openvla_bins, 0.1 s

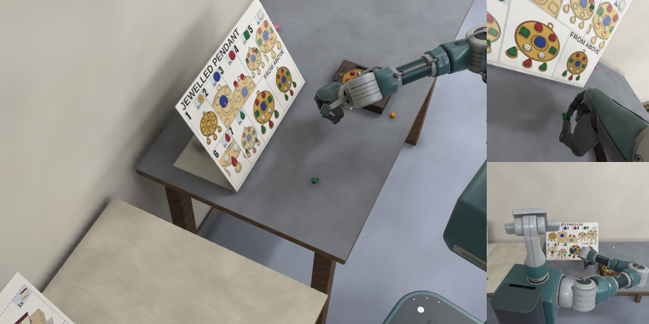R 229 -125 1856, 3 58 82, -54 -68 50, 2, tips 18 34 106, 19 58 108, 6 44 66, -9 40 58, -21 40 52. Base. Camera 1471, -3 -58 -81

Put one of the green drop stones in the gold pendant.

141 119 126 129 136 138 0 128 128 128 128 128 128 128 128 128 127 128 128 128 128 128 128 128 128
